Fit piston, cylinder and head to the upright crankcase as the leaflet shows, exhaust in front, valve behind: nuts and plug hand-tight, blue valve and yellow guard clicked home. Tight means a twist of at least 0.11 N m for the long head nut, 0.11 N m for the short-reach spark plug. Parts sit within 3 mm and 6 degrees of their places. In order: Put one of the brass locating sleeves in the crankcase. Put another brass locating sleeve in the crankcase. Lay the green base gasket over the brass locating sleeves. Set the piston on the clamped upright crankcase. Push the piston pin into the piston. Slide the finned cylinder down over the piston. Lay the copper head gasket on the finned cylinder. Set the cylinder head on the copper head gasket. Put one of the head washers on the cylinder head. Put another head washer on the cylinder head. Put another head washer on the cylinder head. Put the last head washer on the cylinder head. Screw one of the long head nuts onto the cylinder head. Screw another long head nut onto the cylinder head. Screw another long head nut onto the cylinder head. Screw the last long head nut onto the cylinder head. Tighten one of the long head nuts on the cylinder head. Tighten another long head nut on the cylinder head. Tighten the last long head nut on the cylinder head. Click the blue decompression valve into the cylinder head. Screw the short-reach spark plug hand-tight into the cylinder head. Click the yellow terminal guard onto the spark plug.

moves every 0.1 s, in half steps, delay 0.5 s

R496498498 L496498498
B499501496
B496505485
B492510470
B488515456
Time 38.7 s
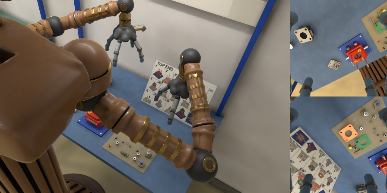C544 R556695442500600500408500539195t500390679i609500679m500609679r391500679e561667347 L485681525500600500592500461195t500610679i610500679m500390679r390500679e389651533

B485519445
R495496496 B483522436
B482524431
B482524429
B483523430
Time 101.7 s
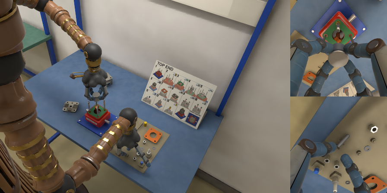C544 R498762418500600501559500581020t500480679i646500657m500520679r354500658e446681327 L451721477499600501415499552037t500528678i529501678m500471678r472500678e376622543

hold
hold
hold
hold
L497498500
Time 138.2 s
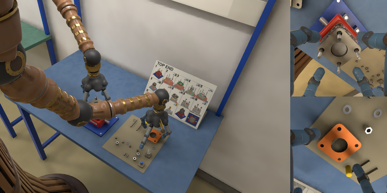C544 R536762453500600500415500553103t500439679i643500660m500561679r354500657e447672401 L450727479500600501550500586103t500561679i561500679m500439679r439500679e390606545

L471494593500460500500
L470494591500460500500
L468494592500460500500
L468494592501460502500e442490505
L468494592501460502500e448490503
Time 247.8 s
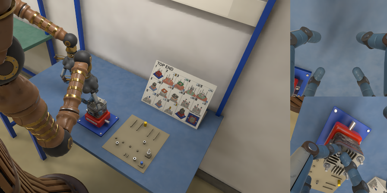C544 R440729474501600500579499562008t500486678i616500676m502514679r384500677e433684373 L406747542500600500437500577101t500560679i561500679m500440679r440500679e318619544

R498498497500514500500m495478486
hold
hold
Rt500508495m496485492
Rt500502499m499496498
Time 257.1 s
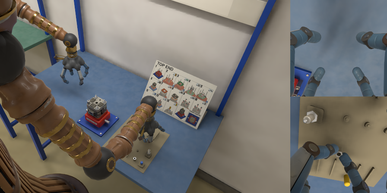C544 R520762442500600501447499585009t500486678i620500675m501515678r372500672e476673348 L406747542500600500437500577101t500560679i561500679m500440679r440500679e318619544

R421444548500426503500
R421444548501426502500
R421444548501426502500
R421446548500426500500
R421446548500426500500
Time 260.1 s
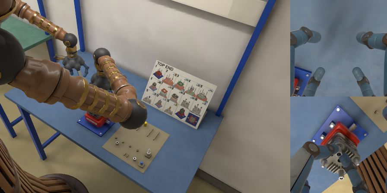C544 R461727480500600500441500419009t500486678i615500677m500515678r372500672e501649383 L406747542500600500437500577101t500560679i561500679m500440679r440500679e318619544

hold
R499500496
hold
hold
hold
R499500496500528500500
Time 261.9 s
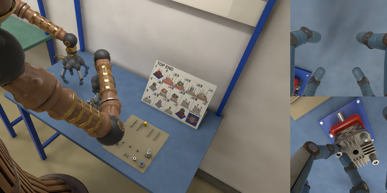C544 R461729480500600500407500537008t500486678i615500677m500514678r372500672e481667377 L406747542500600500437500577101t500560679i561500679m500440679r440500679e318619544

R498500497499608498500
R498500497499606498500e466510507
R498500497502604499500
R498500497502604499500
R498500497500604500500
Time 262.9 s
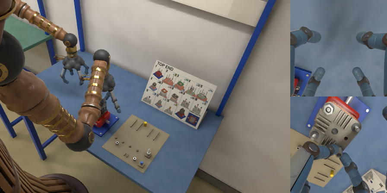C544 R461729479500600500575500566009t500487678i615500677m501515678r372500672e453680377 L406747542500600500437500577101t500560679i561500679m500440679r440500679e318619544

Rt500500499m501500500
Rt500499500m500501500
Rt500499500m500502500r500500501
Rt500498500m499502500r500500501
Rt500497500m500503500r501500501
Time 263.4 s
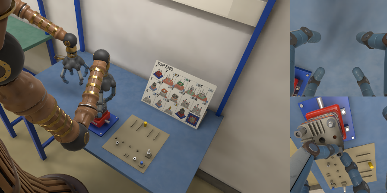C544 R461729479500600500600500492009t500487678i615500677m502515678r372500672e448681378 L406747542500600500437500577101t500560679i561500679m500440679r440500679e318619544

Rm500503500
Rt500497500i511500494m499502500r492500495
Rt500497500i517500491m498501500r489500492
Ri517500490m498501500r491500493
R500496497500474500500t500498501i516500489r491500493
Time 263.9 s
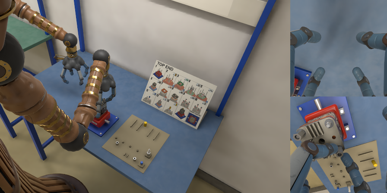C544 R461729479500600500599500489014t500484678i615500677m502518679r373500673e447681378 L406747542500600500437500577101t500560679i561500679m500440679r440500679e318619544

R500496497500434500500i514500489r491500492
R500496497500408500500r492500493
R500496497500400500500i506500495e528492502
R500496497500400500500i503500498
R502498496500400500500i502500499
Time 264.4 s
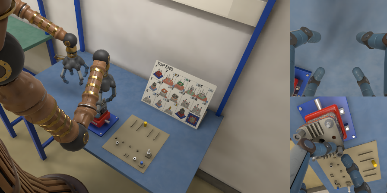C544 R461729479500600500600500492021t500480678i631500668m501520678r364500666e447681378 L406747542500600500437500577101t500560679i561500679m500440679r440500679e318619544

R499498496500398500500i502500499e536488501
R499498496500398500500
R500498497500398500500
R500498497500396500500e551482505
R500498497500394500500
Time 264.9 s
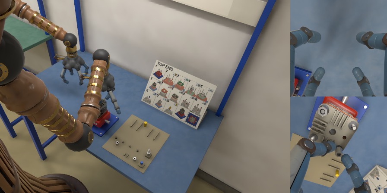C544 R461728480500600500569500572022t500479679i645500658m500521678r355500658e452680377 L406747542500600500437500577101t500560679i561500679m500440679r440500679e318619544

R500498497500394500500
R499498496500394500500
R500498497500394500500e569464509
R500498497498394501500
R500498497498394501500
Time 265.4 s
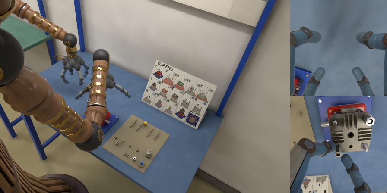C544 R461728480501600501477500597022t500479679i646500657m500521678r355500658e462677376 L406747542500600500437500577101t500560679i561500679m500440679r440500679e318619544

R500498497500392500500
R500498497500392500500
R499496496500394503500
R499496496500394503500
R500498497501394502500
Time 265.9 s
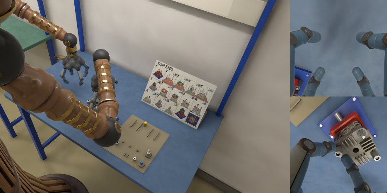C544 R461728479501600500405501530022t500479679i646500658m500521678r355500658e479669377 L406747542500600500437500577101t500560679i561500679m500440679r440500679e318619544

R499498498500394500500
R499496498500394500500
R499496498501394502500
R500498497501398502500
R500498497500410500500
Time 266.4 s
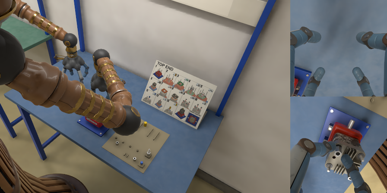C544 R461728479500600500426500433022t500479679i646500658m500520678r355500658e496655381 L406747542500600500437500577101t500560679i561500679m500440679r440500679e318619544

R499496496498428501500
R499496496500462503500
R500498497501490502500
hold
hold
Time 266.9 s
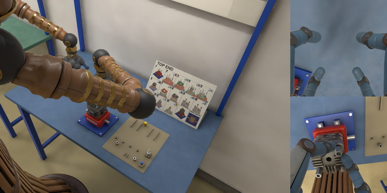C544 R461728479501600501516500401022t500479679i646500658m500520678r355500658e508639388 L406747542500600500437500577101t500560679i561500679m500440679r440500679e318619544

R500502497
R500504497t500503500m500498501
Rt500506500m500496501
Rm500495500
Rt500506500m500494500
Rt500501499m500494499
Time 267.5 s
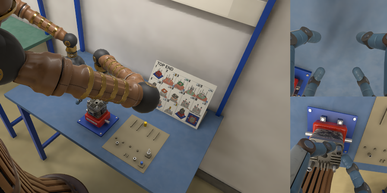C544 R461728479500600500540500408022t500479679i646500658m500520678r355500658e510634390 L406747542500600500437500577101t500560679i561500679m500440679r440500679e318619544

Rt500500499m500494499
Rt500505497m500495497
Rt500510496i497500503m500491494r505500504
Rt500513494i492500507m500486491r508500506
Ri491500507r508500506
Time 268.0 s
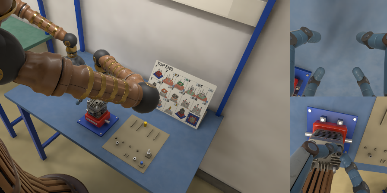C544 R461729479500600500540500408012t500484680i646500658m500516679r355500658e510634390 L406747542500600500437500577101t500560679i561500679m500440679r440500679e318619544

R499498496500504500500i491500507r508500506
R499498496500528500500i492500506r508500505
R499498496500554500500i492500505m499485491r508500505
R499498496500580500500i492500505r508500505
R499498496500600500500i492500505r507500504
R499498496500606500500i492500505r506500504
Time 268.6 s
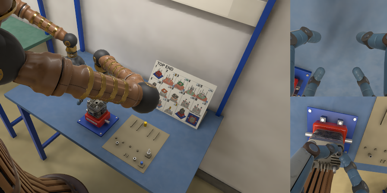C544 R461729480500600500540500408009t500486679i640500663m500514679r361500663e510634390 L406747542500600500437500577101t500560679i561500679m500440679r440500679e318619544

R499498496500608500500i493500504m500488493r506500504
R499500496499608498500r506500503
R499500496499608498500r507500504
R499500496499608498500i498500501r507500503
R499500496500610500500
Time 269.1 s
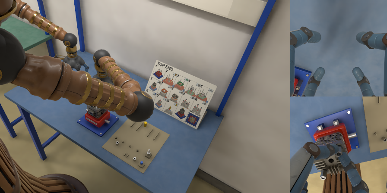C544 R461729480499600500482500402006t500487679i628500671m500513678r373500670e505644385 L406747542500600500437500577101t500560679i561500679m500440679r440500679e318619544

R498500494500612500500
R498500494499614498500
R498500497499614498500
R498500497499612498500
R498498497500610497500e441528501
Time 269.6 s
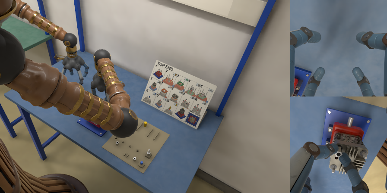C544 R461729480499600500406500465008t500486679i621500675m500514678r382500676e492659379 L406747542500600500437500577101t500560679i561500679m500440679r440500679e318619544

R498498494500610497500
R498500494500608500500
R498500497500606500500
R498498497500606500500e464512509
R498498497502604499500i498500500m500486492
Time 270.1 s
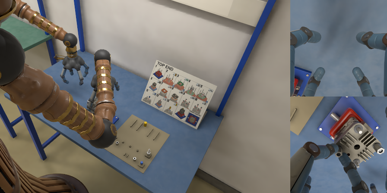C544 R461729480499600500426499567009t500486679i620500676m500514679r385500676e473672376 L406747542500600500437500577101t500560679i561500679m500440679r440500679e318619544

R498498497500602497500
R498498497500602500500i498500501m499486492
R499498496500602500500i498500501m498486492
R499498496500600500500
R499498496500598500500e490500507
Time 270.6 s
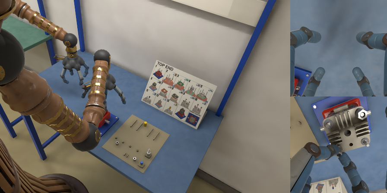C544 R461729479499600500520500598004t500489678i620500676m500513678r385500676e458678376 L406747542500600500437500577101t500560679i561500679m500440679r440500679e318619544

R499498498502582499500
R499498498502564499500t500507496m498488493
R499498496500538500500t500503498m499495497
Rt500501500m501500500
Rt500500499m500500499
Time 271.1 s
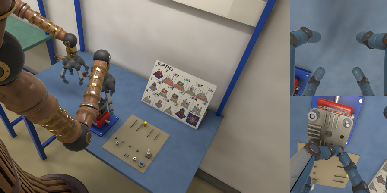C544 R461729479500600500593500538004t500489678i616500677m501513678r385500676e450680377 L406747542500600500437500577101t500560679i561500679m500440679r440500679e318619544

Rt500500499m499501499
Rt500499499m499501499
Rt500496499i506500497m499503499r494500498
Rt500494500i517500491m499505500r482500491
Rt500494500i517500490r480500489
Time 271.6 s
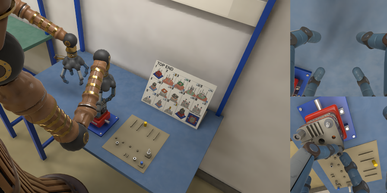C544 R461729479500600500599500488009t500487679i616500677m502515679r385500676e448681378 L406747542500600500437500577101t500560679i561500679m500440679r440500679e318619544

Rt500497501i516500490m499502501r482500488
R499498498500498500500i515500489r486500490
R499498498500466500500i512500491r490500492
R500496497502426499500i508500493r494500495
R500496497502408499500r497500497
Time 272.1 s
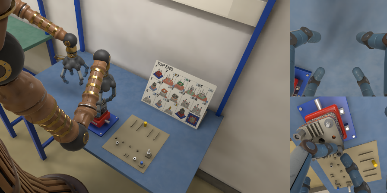C544 R461729479500600500599500489017t500482678i622500674m501519678r378500674e448681378 L406747542500600500437500577101t500560679i561500679m500440679r440500679e318619544

R501496494500404500500i502500498e530492503
R502496496500402500500
R502498496500400500500
R499498496500398500500
R499498496500398500500e542486504
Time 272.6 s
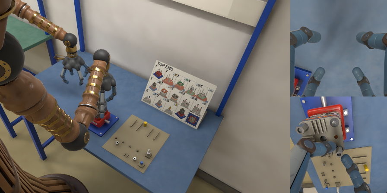C544 R461729480500600500600500508022t500479679i643500660m500521679r356500660e449680378 L406747542500600500437500577101t500560679i561500679m500440679r440500679e318619544

R499498498500398500500
R500498497500396500500
R499498496500394500500e554478506
R500498497500394500500
R500498497500394500500
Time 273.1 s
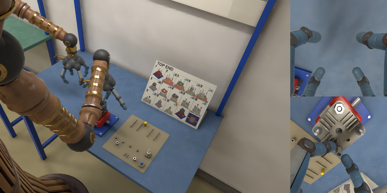C544 R461728479500600501543499590022t500479679i646500657m500521679r354500658e455679377 L406747542500600500437500577101t500560679i561500679m500440679r440500679e318619544

R500498497500394500500
R500498497500394500500e570460511
R500498497500394500500
R499498496500394500500
R499496496498394501500
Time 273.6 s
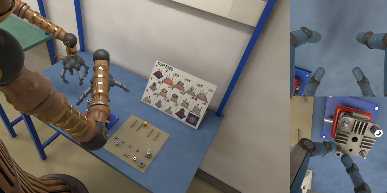C544 R461728479500600500455500589022t500479679i646500657m500521679r354500657e468674376 L406747542500600500437500577101t500560679i561500679m500440679r440500679e318619544

R500496497498394501500
R500498497501392502500
R500498497501392502500
R500498497498394501500
R499498498498394501500
